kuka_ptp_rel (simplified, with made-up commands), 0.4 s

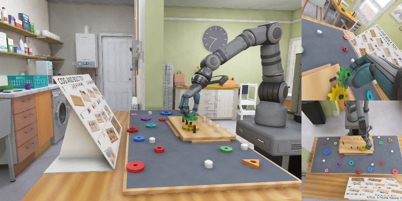R joints -32 10 -18 112 21 24 -25, 499 151 108, 0 0 -100, 91 41 0, 17, tips 12 23 104, 18 53 106, 3 52 105. Torso joints 533. Base. Camera 721 882 265, -10 -98 -14, -100 10 1

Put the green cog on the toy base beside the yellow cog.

PTP_REL {A1 10.06, A2 -4.34, A3 -0.75, A4 6.73, A5 12.24, A6 1.33, A7 -20.65}
GRIP(2.2)
